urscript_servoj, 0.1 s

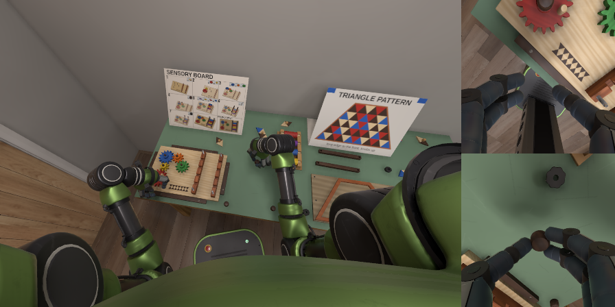R joints 2 -9 122 24 -80 144, 447 -191 89, 0 -1 -100, -80 -60 1, 13, tips 0 -15 145, 12 16 146, -12 13 146. L joints 19 -11 130 44 -111 111, 371 245 125, 0 0 -100, 35 -94 0, 31, tips 0 25 145, 12 -23 146, -12 -24 147. Torso joints 650. Base. Camera 96 -11 838, 48 -8 -87, -16 -99 0
servoj([0.0337, -0.1567, 2.1214, 0.4114, -1.4003, 2.5103]) # right
rq_move(229) # right
set_thumb([0.000, -0.015, 0.145]) # right
set_index([0.012, 0.016, 0.146]) # right
set_middle([-0.012, 0.013, 0.146]) # right
servoj([0.3295, -0.1981, 2.2710, 0.7608, -1.9349, 1.9314]) # left
rq_move(192) # left
set_thumb([0.000, 0.025, 0.145]) # left
set_index([0.012, -0.023, 0.146]) # left
set_middle([-0.012, -0.024, 0.147]) # left
set_torso([0.650])
set_base([0.000, 0.000, 0.0000])

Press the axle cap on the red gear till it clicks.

servoj([-0.1758, -0.0804, 2.0436, 0.4141, -1.3934, 2.5198]) # right
rq_move(255) # right
set_thumb([0.000, -0.008, 0.142]) # right
set_index([0.012, 0.008, 0.143]) # right
set_middle([-0.012, 0.008, 0.144]) # right
servoj([0.3304, -0.1981, 2.2704, 0.7617, -1.9348, 1.9307]) # left
set_thumb([0.000, 0.024, 0.145]) # left
set_middle([-0.012, -0.023, 0.147]) # left
set_base([0.000, 0.000, -0.0006])
